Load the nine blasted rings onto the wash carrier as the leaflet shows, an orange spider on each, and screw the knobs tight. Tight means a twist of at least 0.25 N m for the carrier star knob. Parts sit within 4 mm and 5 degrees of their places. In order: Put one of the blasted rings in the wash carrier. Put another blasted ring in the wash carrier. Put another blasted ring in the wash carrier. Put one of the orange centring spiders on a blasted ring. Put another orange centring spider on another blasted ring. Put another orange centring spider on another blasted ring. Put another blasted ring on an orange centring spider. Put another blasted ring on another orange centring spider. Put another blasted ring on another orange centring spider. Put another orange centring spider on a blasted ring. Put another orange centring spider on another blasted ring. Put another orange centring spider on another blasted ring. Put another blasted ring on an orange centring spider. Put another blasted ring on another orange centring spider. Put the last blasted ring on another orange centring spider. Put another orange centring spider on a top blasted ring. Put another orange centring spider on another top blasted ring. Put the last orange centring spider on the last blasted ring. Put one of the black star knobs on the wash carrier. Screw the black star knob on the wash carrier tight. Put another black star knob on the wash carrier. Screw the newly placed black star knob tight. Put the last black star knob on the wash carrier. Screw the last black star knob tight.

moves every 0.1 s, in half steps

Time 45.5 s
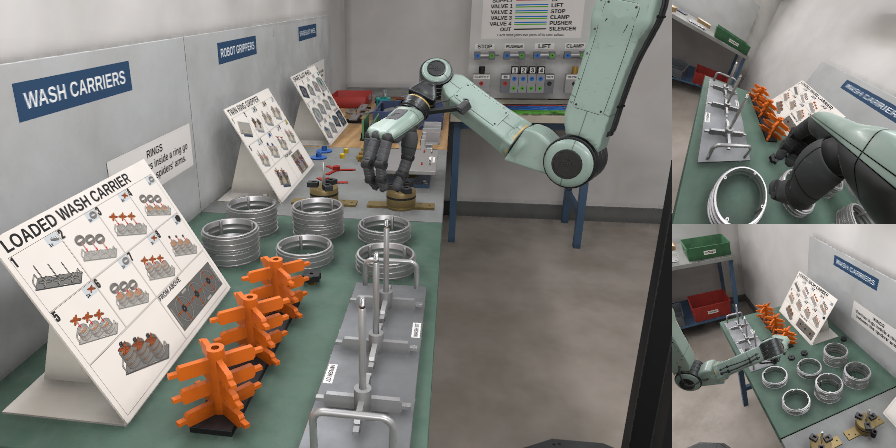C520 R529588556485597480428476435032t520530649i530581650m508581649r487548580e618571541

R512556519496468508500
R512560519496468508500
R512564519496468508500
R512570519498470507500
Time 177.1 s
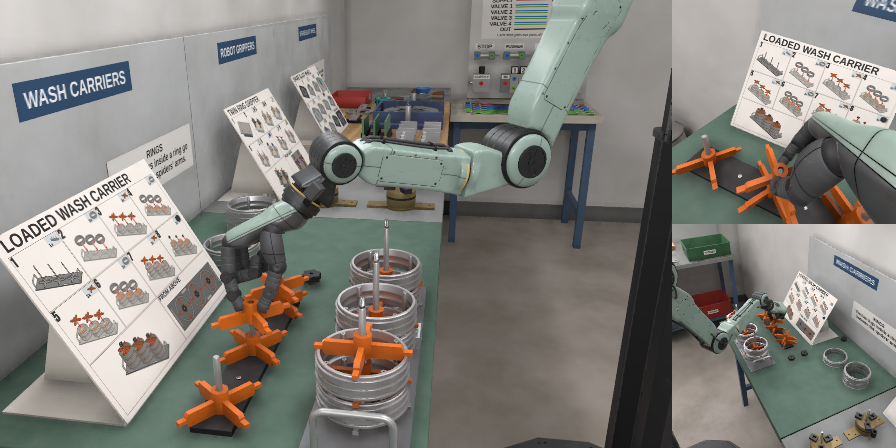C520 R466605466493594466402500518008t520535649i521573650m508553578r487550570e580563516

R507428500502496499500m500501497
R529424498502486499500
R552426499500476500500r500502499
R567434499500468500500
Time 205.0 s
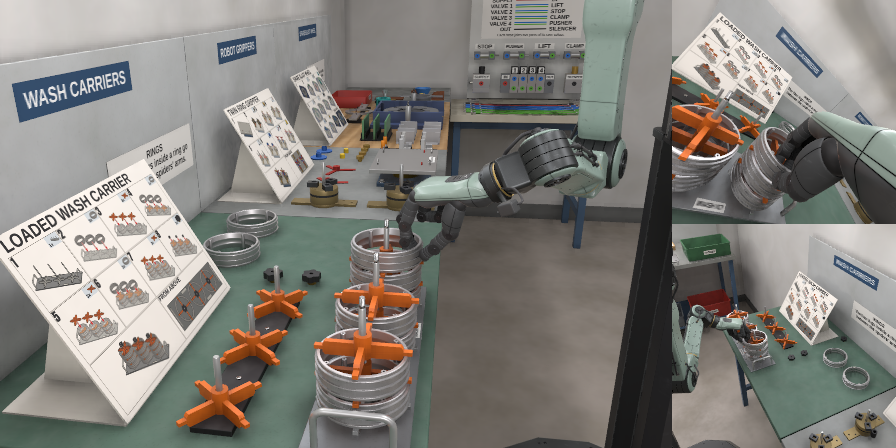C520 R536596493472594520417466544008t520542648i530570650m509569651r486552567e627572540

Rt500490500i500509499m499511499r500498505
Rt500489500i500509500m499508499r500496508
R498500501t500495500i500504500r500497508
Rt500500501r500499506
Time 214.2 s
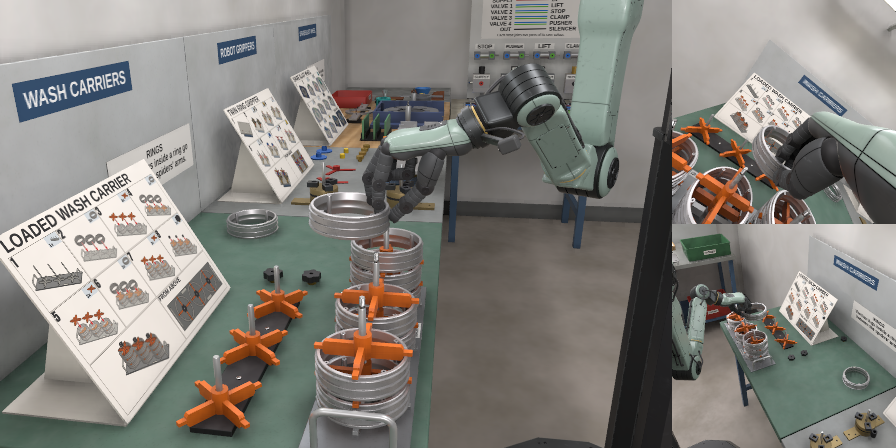C520 R523572472466594507408465519003t520546648i530567651m508569650r486552567e617573527

R546498425500512497500
R539506438500510497500
R526514458500506497500
R513516478
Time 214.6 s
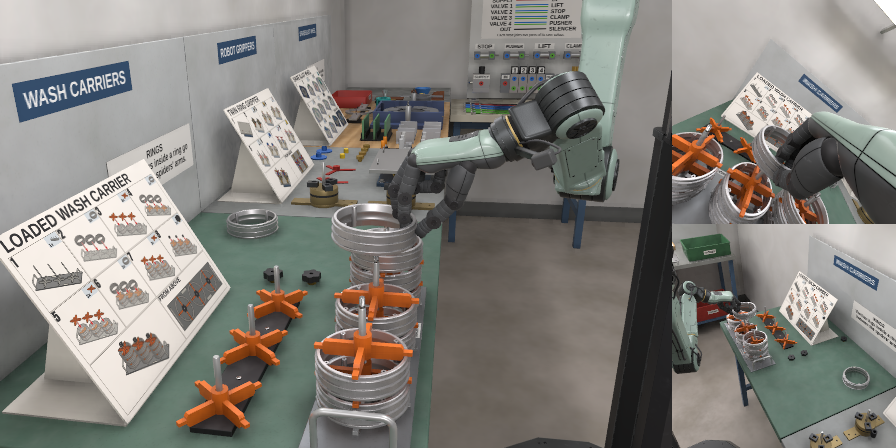C520 R530574460467594509410465525003t520546648i530567651m508569650r486552567e614572518

R504514492500500500500
R502508499500500500500
hold
hold
hold
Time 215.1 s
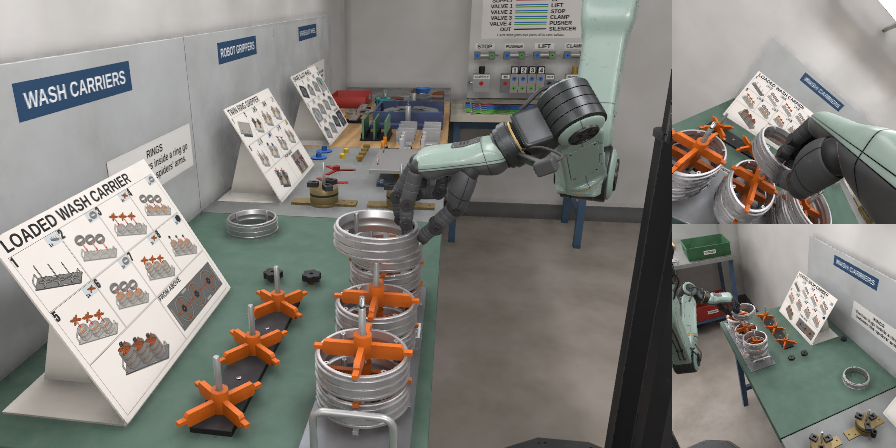C520 R530576460467594509410466525003t520546648i530567651m508569650r486552567e614572518

hold
R500510500499504498500
R499524498498506497500
R499542498498506497500
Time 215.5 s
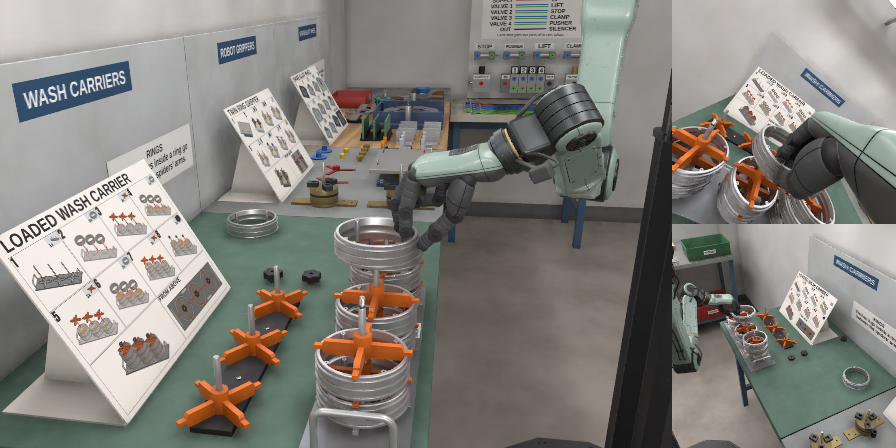C520 R530579460469595509410468529003t520546648i530567651m508569650r486552567e614572518

R500556500499506498500
R501558502
R501550502500500500500
R500538500
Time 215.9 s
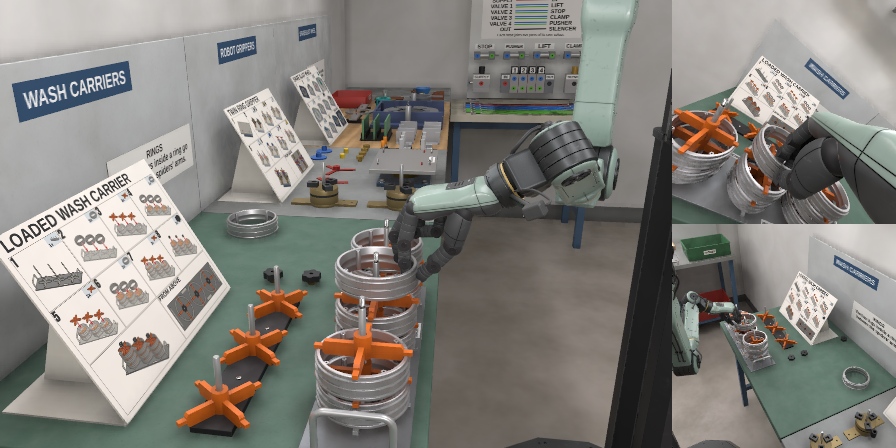C520 R530592460471595510410469530003t520546648i530567651m508569650r486552567e616572521

R500528500
R500520500
R500514500
R500508500
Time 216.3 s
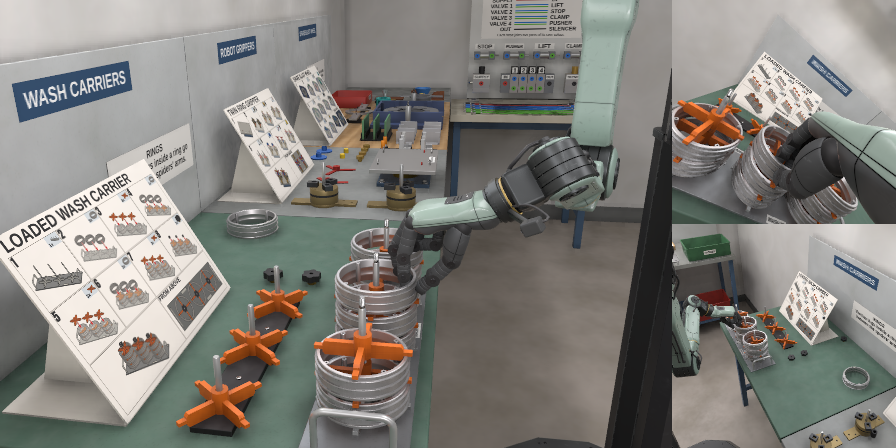C520 R530596460471595509410469530003t520546648i530567651m508569650r486552567e616572522

R503504500
hold
R500500500
hold
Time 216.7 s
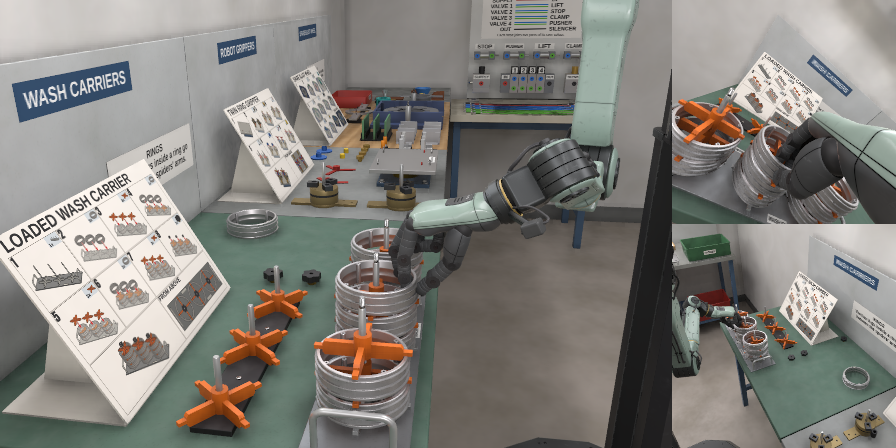C520 R530597460471595509410469530003t520546648i530567651m508569650r486552567e616572522

R500500500
Rt502515495i498488496m499490495
R500500500500500500500t501505499i499496499m500497499
Rt500499500i500501500m500501500
hold
R500500500i500501499
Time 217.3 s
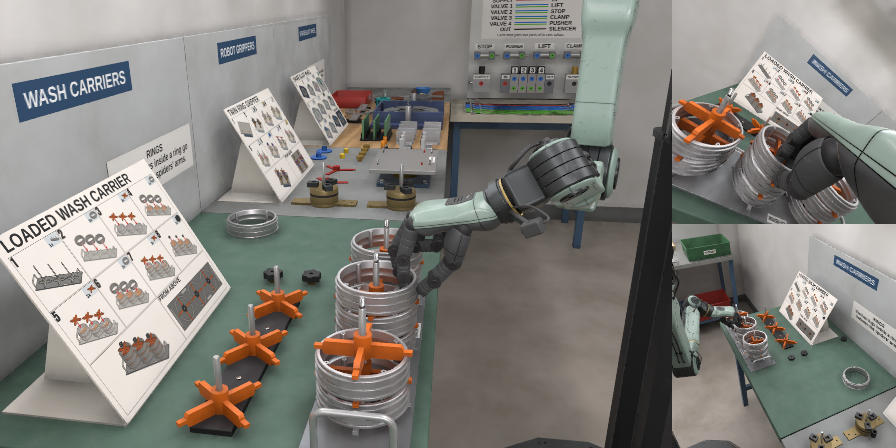C520 R530596460471595509410469530006t520544648i531569651m508571650r486552567e616572522

Rt500499500m500500499
Rt500497500i500502500m500503500
Rt500492500i500508499m500507499r500499503
Rt500489500i500510499m500509499r500499506
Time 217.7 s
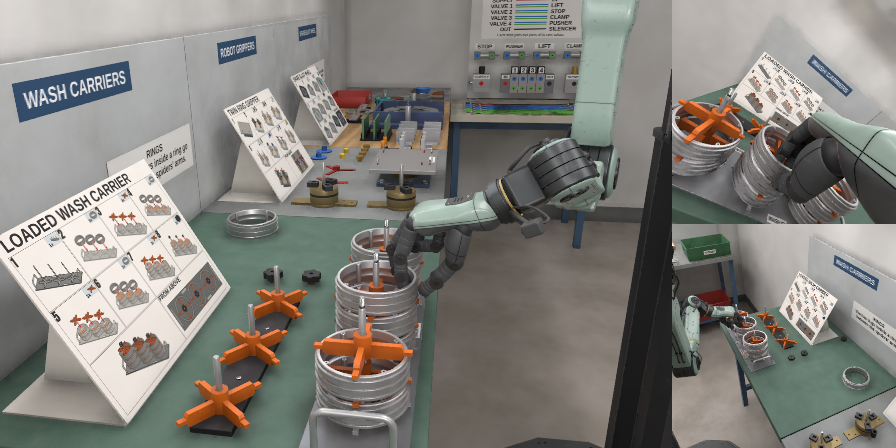C520 R530596460471595509410469530016t520539648i531573650m508575650r486551569e616572522

Rt500492501i500507500m500504500r500499506
Rt500498500i500502500m500500501r500499507
R500490500t500498500i500502500m500502500r500499505
R500476500t500497500i500503500m500504500r500498505
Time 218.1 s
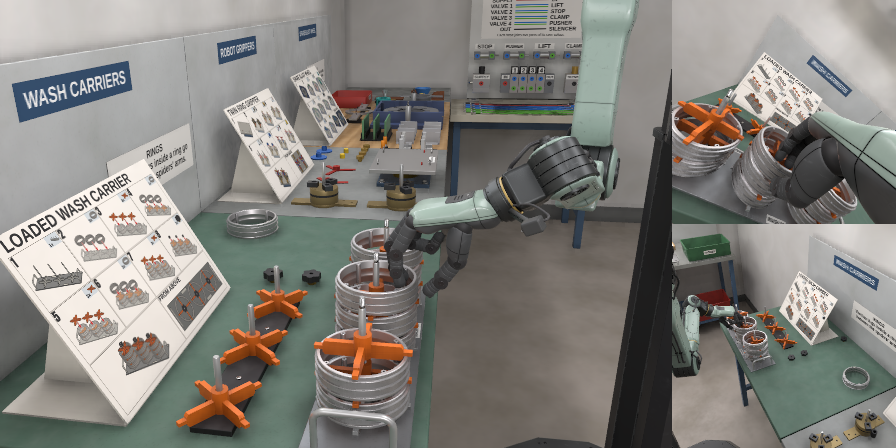C520 R530595460471595509410469530027t520533648i531579650m508579650r486550577e616572522

R498456504
R494436512
R484430532500498500500
R475438559500496500500
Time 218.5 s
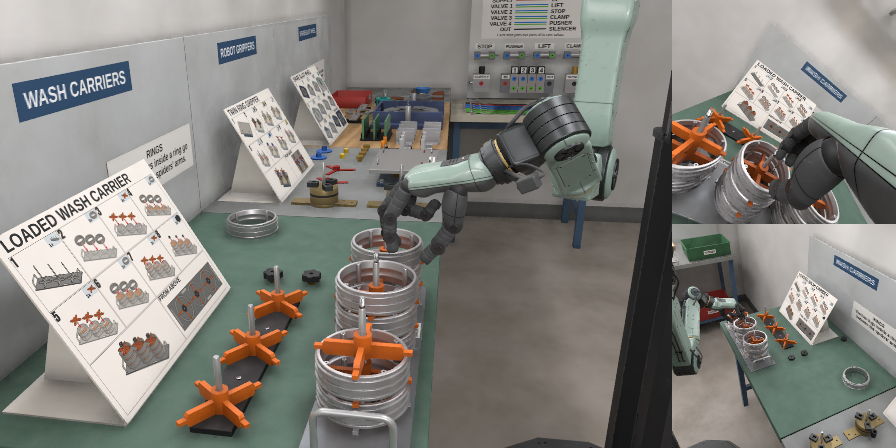C520 R528582465471595509409469529032t519531649i531581650m508582650r486548579e615572521

R466456581500494500500
R460472593501494502500
R456486598501494502500
R456494598501494502500
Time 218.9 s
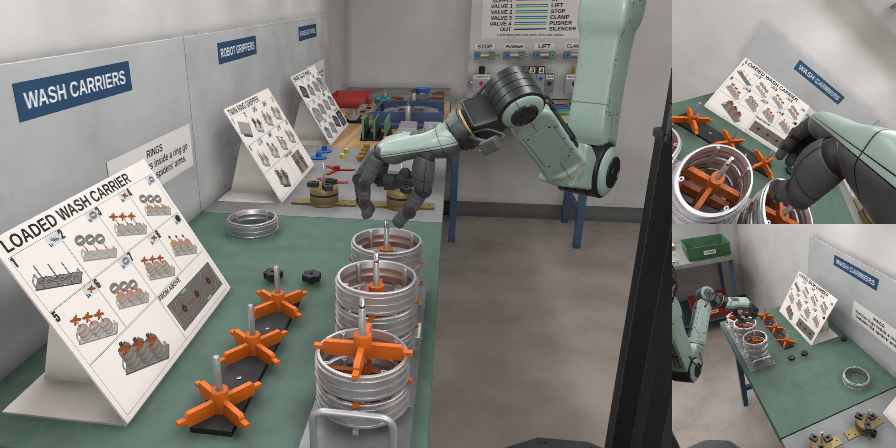C520 R519576485471595507408470524032t519531649i531581650m508582650r486548579e619573529

R459500596501494504500
R461506592501494504500
R462508589501494502500
R461510587501494502500
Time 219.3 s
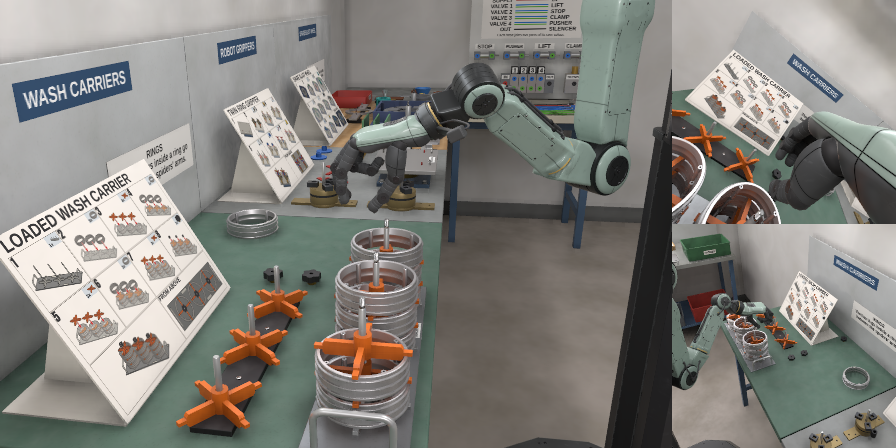C520 R510577506470595505407469519032t519531649i531581650m508582650r486548579e625573533

R461514585501494502500
R463516583501496502500
R462516586501496504500
R461518587501494504500
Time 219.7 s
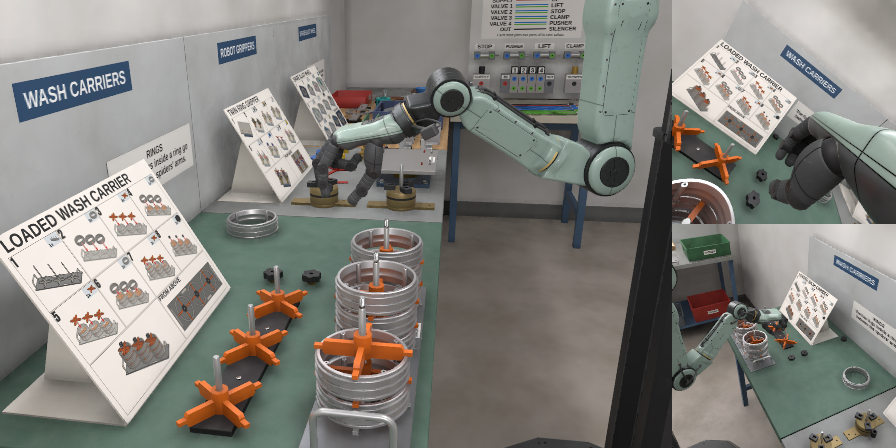C520 R502580524468595504406468515032t519531649i531581650m508582650r486548579e626573533

R460522590501494502500
R457524593501494502500
R457526595501494502500
R457526595501494502500
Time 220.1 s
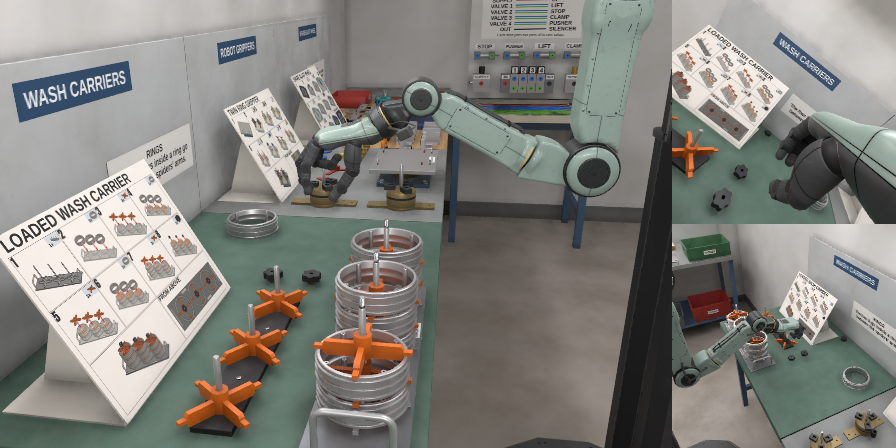C520 R493585545468595502406468510032t519531649i531581650m508582650r486548579e620573532

R457528595501494502500
R457530595501494502500
R457530595501496502500
R458532594501496502500
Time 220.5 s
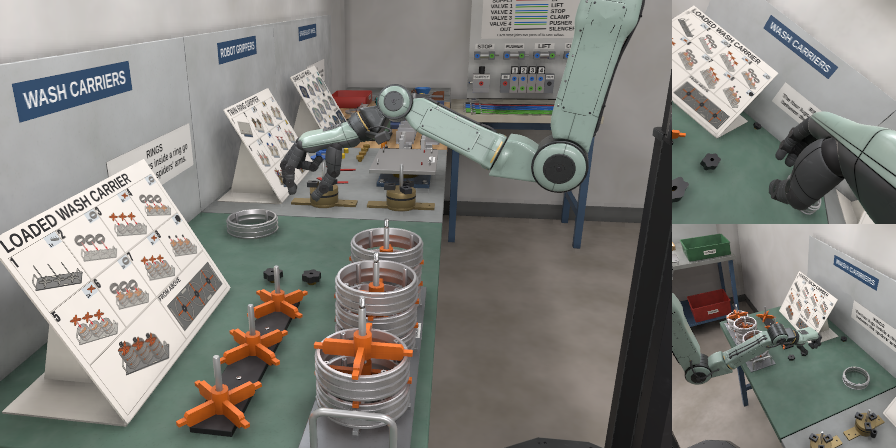C520 R483592566467594501406467505032t519531649i531581650m508582650r486548579e609572537

R458534594501494502500
R460536593500494500500
R460536593500494500500
R459538591501494502500
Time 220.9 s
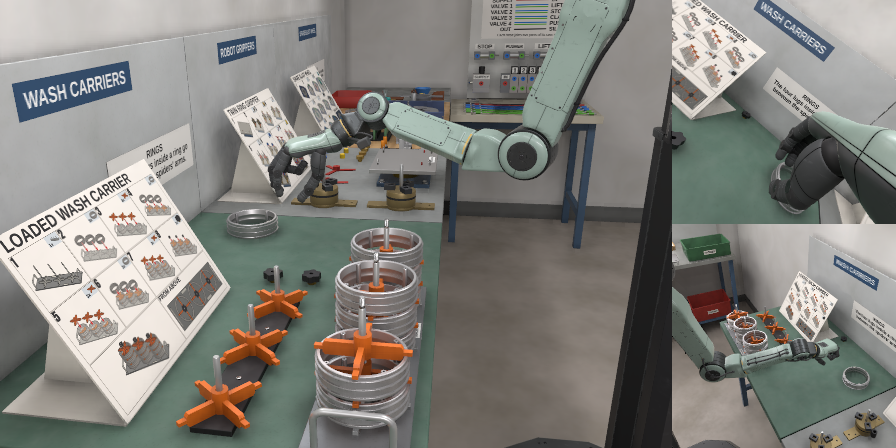C520 R474599587466594499406466500032t519531649i531581650m508582650r486548579e596569547

R459542589501494502500
R463544583501494502500
R467542575503496500500
R471542562502498499500
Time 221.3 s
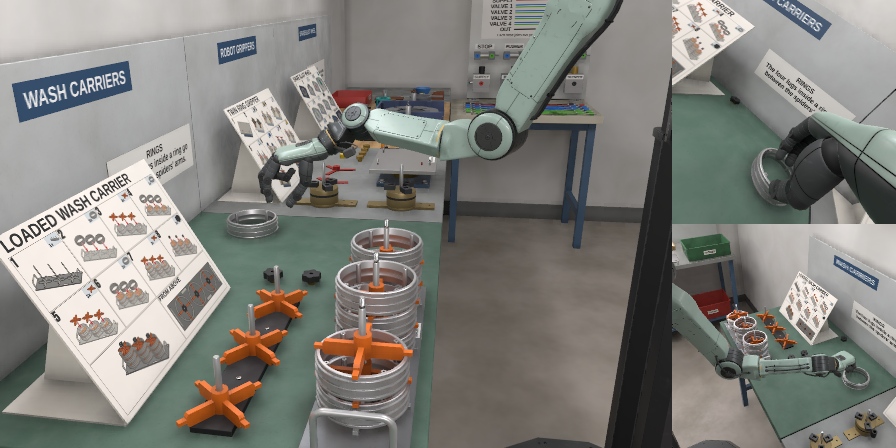C520 R466609605466594498406466496032t519531649i531581650m508582650r486548579e584562560

R478540547500498500500
R486534531501498502500
R492526516
R498516504
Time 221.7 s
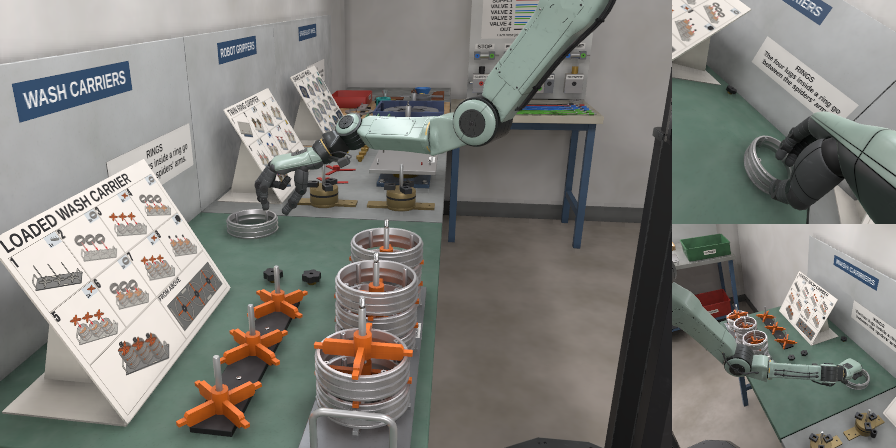C520 R464616611466594498406466494032t519531649i531581650m508582650r486548579e578556567

R499506498
hold
hold
R500500500
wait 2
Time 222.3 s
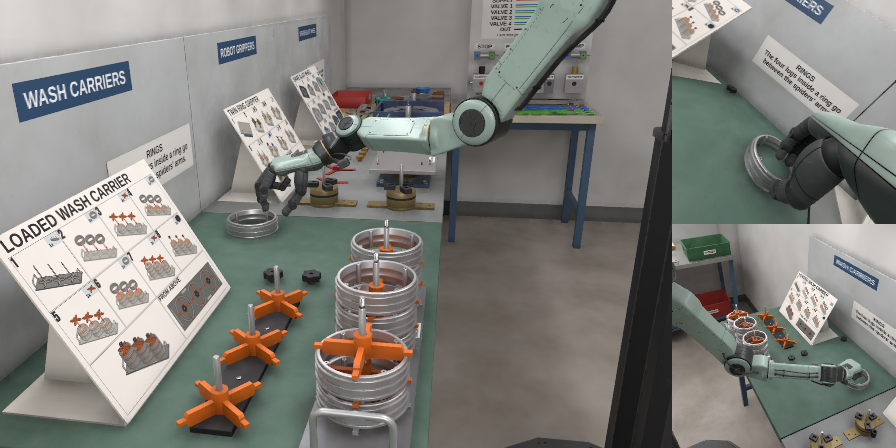C520 R464616611466594498406466495032t519531649i531581650m508582650r486548579e578556567

R500512500t500504500i500496500m500496500
R500524500t500506500i500494500m500495500
R500528500i500494500m500495500
R500526500t500504500i500494500m500495500
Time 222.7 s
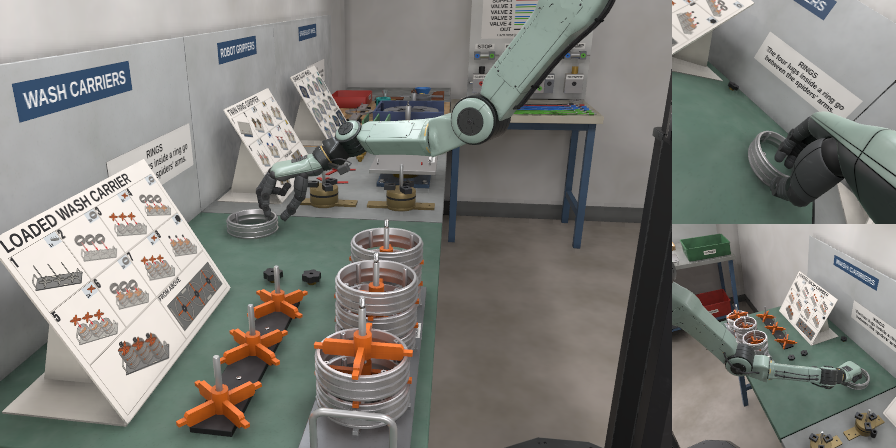C520 R464620611466594498406466495022t519536649i531576650m508578650r486548579e577555568

R500522500t500504500i500494500m500495500
R500514500t500504500i500494500m500495500
Rt500504500i500494500m500495500
Rt500504500i500494500m500495500
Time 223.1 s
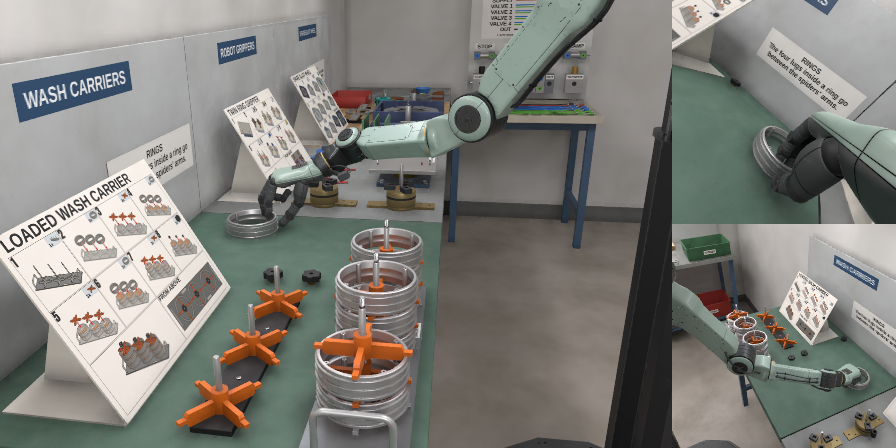C520 R464624611466594498406466495011t520540649i531569651m508571650r486548579e576554568

R500500500t500504500i500498499m500495500
Rt500505500m500497500
Rt501508498i499494498m500496498r500500499
Rt502517494i498488497m499492496r500500497
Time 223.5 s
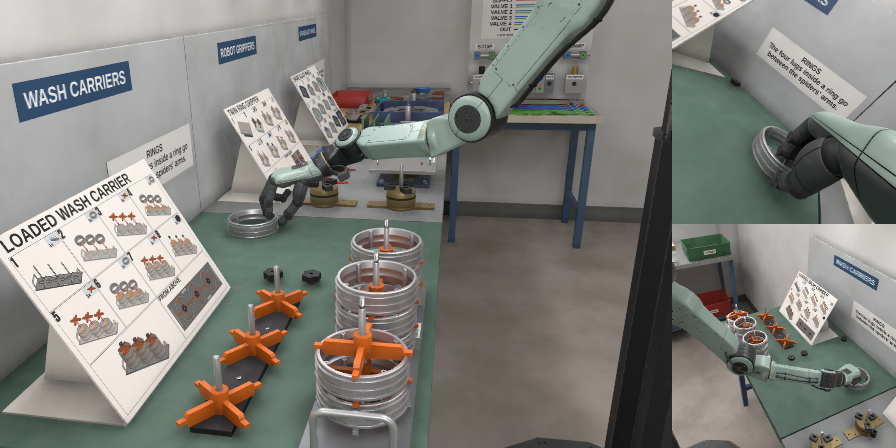C520 R464624611466594498406466494007t520543649i531568650m508569651r486548579e576554568

Rt503524490i497485495m499488493r500500496
hold
Rt502523491i496484494m499487493r500500497
Rt502520492m498486493r500500497
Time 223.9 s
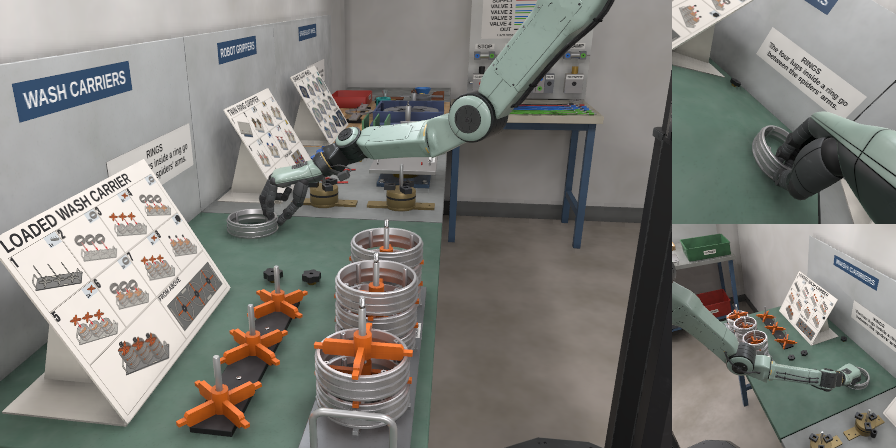C520 R464623611466594498406466495002t520547647i531567651m509569650r487548575e576554568

R500500500r500500497
R500494500i497483493r500501497
R500486500
R500470500r500501497
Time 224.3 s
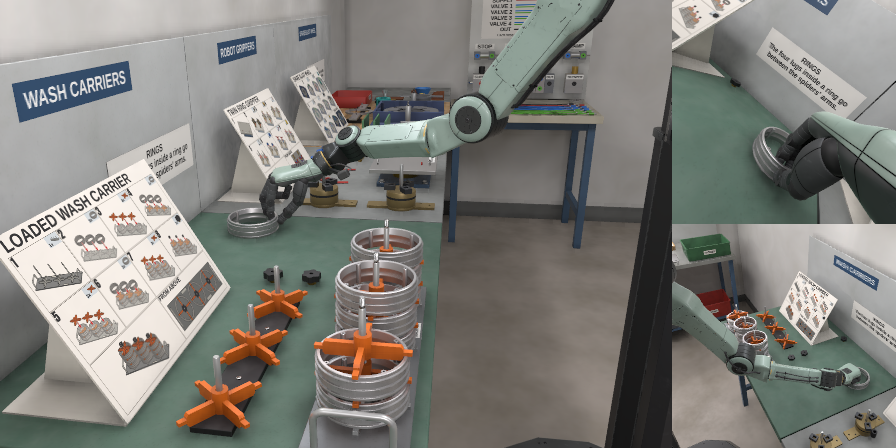C520 R464622611466594498406466495002t519546647i530566651m507568650r486549571e576555568

R502454496
R507448482i497484494r500501497
R512448463500502500500
R518452441500504500500
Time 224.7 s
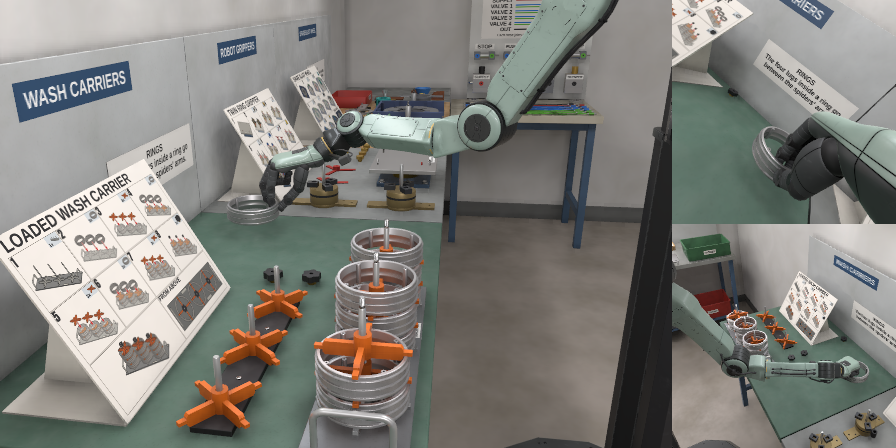C520 R465612607466594499406466495002t519546648i530566651m507568650r486550568e581559563

R523458428498504501500r500501499
R526462415498504501500
R527462407500506503500
R531464402500506500500
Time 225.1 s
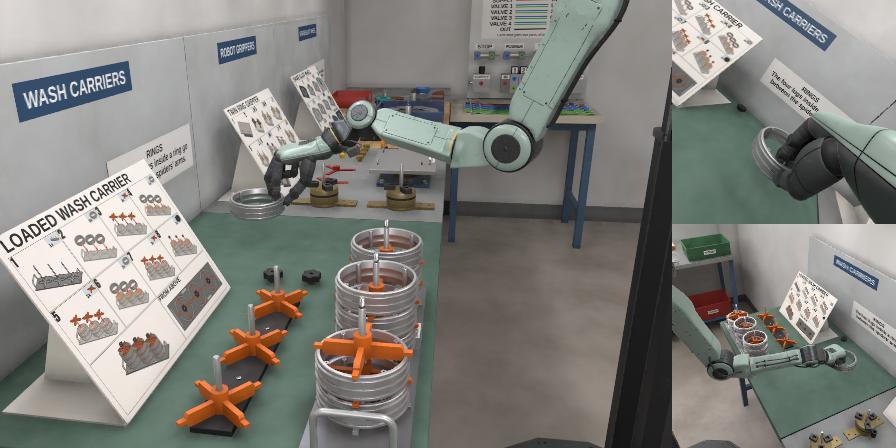C520 R471603589466594500406466499002t519545648i530565651m507568650r486551567e592567550

R533466400500506500500
R530468400498506501500
R530470400498504501500
R531470399498504501500
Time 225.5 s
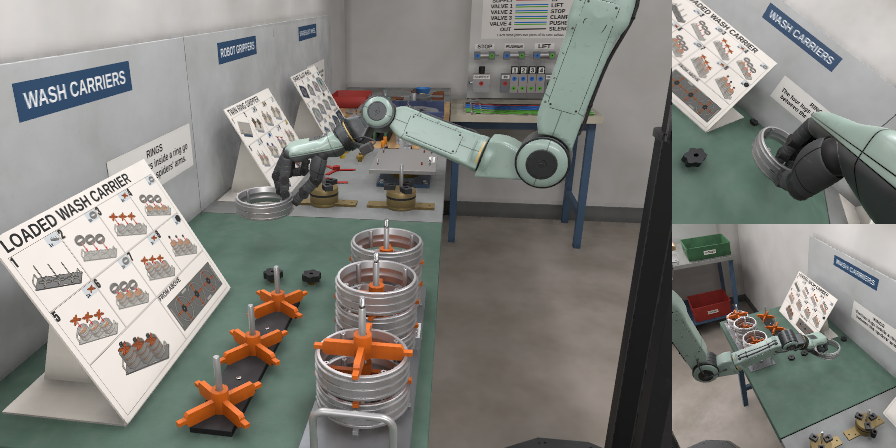C520 R477596567466594502406466504002t519545648i530565651m507568650r486551567e604571539

R531472399498506501500
R531472399500506500500
R531472399500506500500
R531474399498506501500
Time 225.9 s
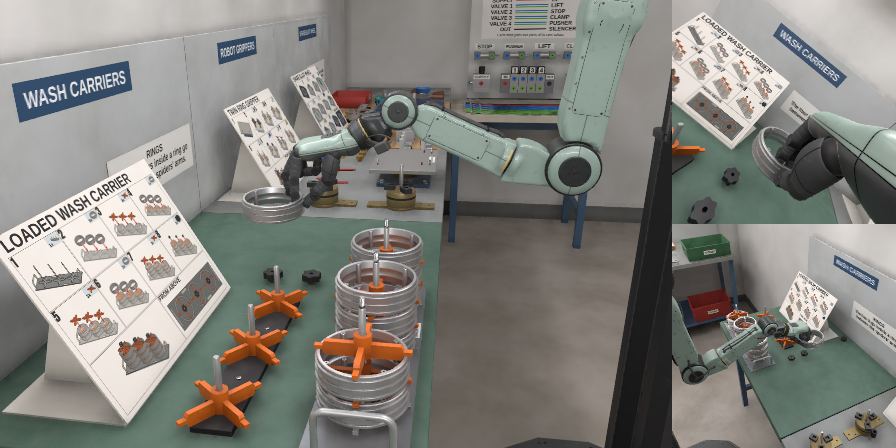C520 R484590545466594504406466509002t519545648i530565651m507568650r486551567e614573533

R533476400498504501500
R533476400500504500500
R533476398500506500500
R532478396498506501500
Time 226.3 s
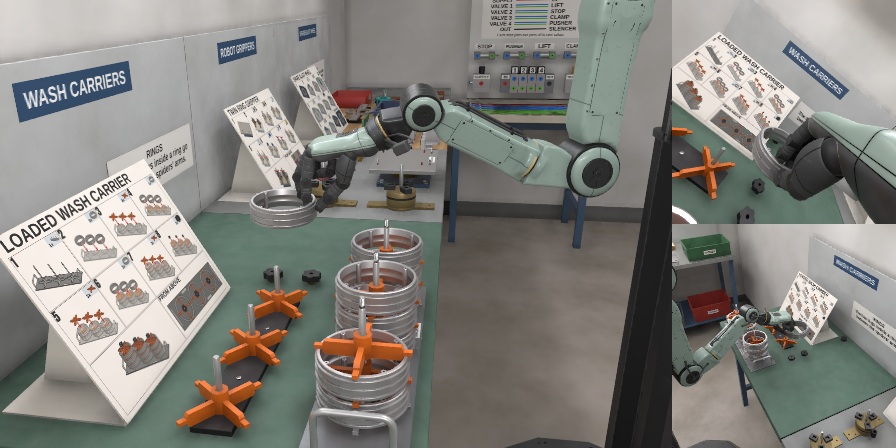C520 R492585522466594506407466513002t519545648i530565651m507568650r486551567e619573531

R531478399497506500500
R531478399499504498500
R530478397500504500500
R532480396500506500500
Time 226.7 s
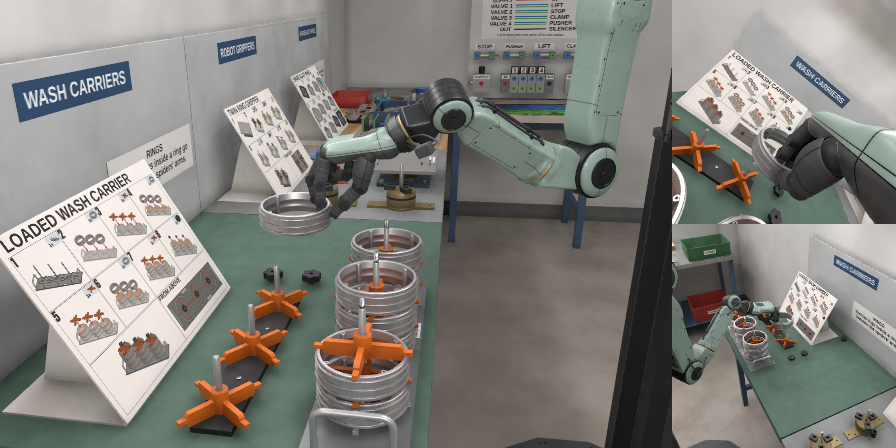C520 R499580500466594507408465518002t519545648i530565651m507568650r486551567e617573530

R532482396499506498500
R532484396499506498500
R530482397499506498500
R530482397499504498500
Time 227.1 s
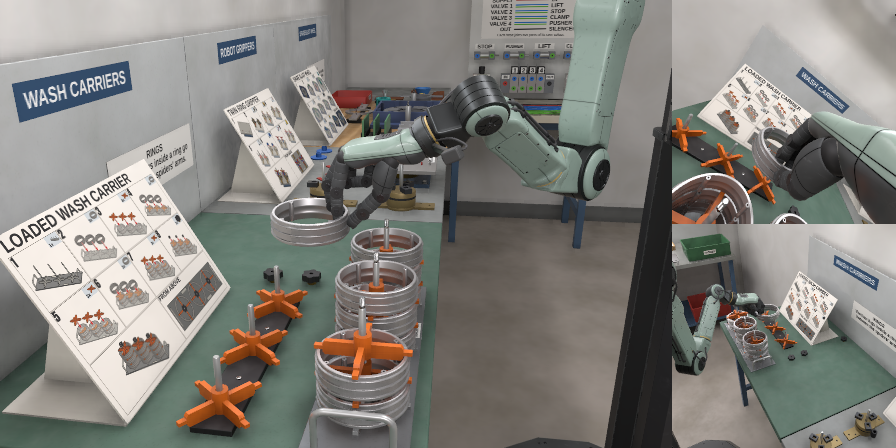C520 R506576477466594508409465523002t519545648i530565651m507568650r486551567e610572521

R532484396500504500500
R533486395502506499500
R532488396500506497500
R532488396499506498500
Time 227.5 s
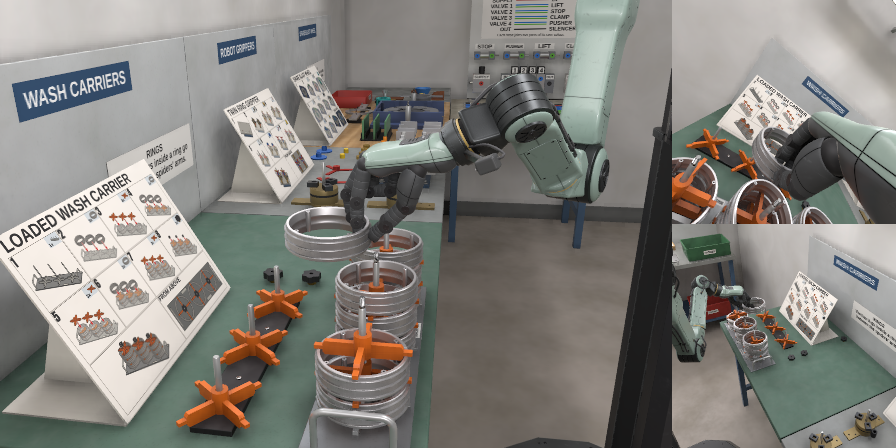C520 R513573454467594510410465528002t519545648i530565651m507568650r486551567e604568507

R533490398500506500500
R531494402500504500500
R529498408499504498500
R525504424499504498500
